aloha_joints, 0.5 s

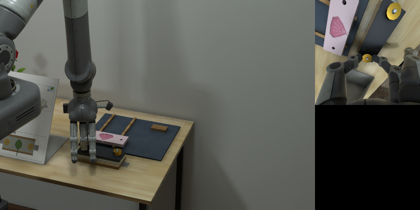R joints 1 52 -1 128 73 2 70, 429 -15 823, 0 0 -100, -83 -56 0, 24, tips 0 -26 176, 30 108 170, 0 22 178, -30 109 168. Torso joints 898. Camera -827 -979 1801, 78 42 -47, 48 -88 2
[0.016, 0.901, -0.025, 2.235, 1.271, 0.026, 1.229, 0.16, 0.000, -0.026, 0.176, 0.030, 0.108, 0.170, 0.000, 0.022, 0.178, -0.030, 0.109, 0.168, 0.898]

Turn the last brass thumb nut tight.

[-0.140, 0.918, -0.173, 2.230, 1.483, 0.158, 1.859, 0.07, 0.000, -0.025, 0.175, 0.030, 0.107, 0.170, 0.000, 0.020, 0.177, -0.030, 0.106, 0.170, 0.899]
